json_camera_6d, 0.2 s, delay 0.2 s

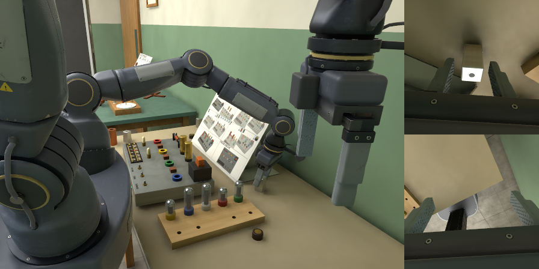R 146 40 362, -1 93 36, 1 36 -93, 110. L 200 152 1003, -21 85 48, -61 28 -74, 50. Base. Camera 538, 1 -94 -35
{"right": {"position": [0.146, 0.040, 0.362], "rotation": [1.000, 0.005, 0.013, 0.010, 0.358, -0.934], "gripper": 0.110}, "left": {"position": [0.200, 0.152, 1.003], "rotation": [0.767, 0.447, -0.461, -0.609, 0.276, -0.744], "gripper": 0.050}, "base": [0.000, 0.000, 0.000]}

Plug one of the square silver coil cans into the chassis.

{"right": {"position": [0.146, 0.040, 0.361], "rotation": [1.000, 0.005, 0.013, 0.010, 0.358, -0.934], "gripper": 0.110}, "left": {"position": [0.200, 0.153, 1.003], "rotation": [0.768, 0.443, -0.463, -0.609, 0.279, -0.743], "gripper": 0.021}, "base": [0.000, 0.000, 0.000]}
